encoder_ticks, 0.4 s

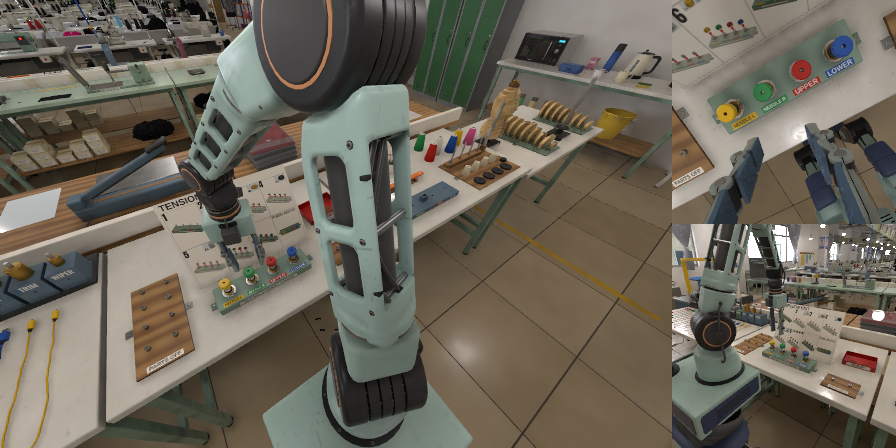R joints 23 17 38 120 -15 47 39, 426 74 210, 3 0 -100, -25 -97 -1, 54. Torso joints 388. Base. Camera -14 89 726, 58 -39 -71, -56 -83 0
2305,2239,2480,3409,1880,2578,2490,54,388,0,0,2048

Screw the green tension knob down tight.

2333,2220,2507,3411,1897,2604,2374,60,388,0,0,2048
